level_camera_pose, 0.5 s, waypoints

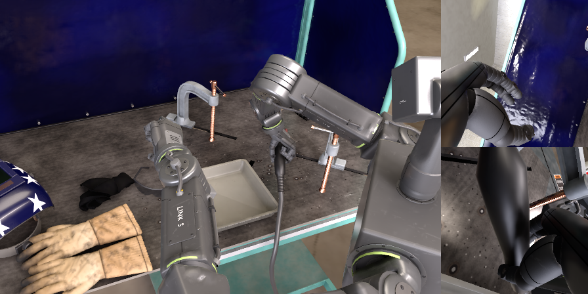R 220 894 1086, -16 97 -19, 97 19 16, 16, tips 13 25 104, 19 50 104, 6 57 106, -8 36 47, -18 35 43. L -105 566 723, -55 63 55, -16 56 -81, 35, tips 13 -16 104, 20 -63 105, 5 -63 105, -8 -34 56, -18 -33 50. Camera 1913, 3 62 79, 100 -5 0
R555723521484597481597519516016t500500500i500500500m500500500r500500500l500500500 L474642431445563555484556419035t500500500i500500500m500500500r500500500l500500500

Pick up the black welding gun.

R555717508449580468571560537000t502526490i498487496m499477490r500499500l501499501 L484635428442518579427530439036l501500501
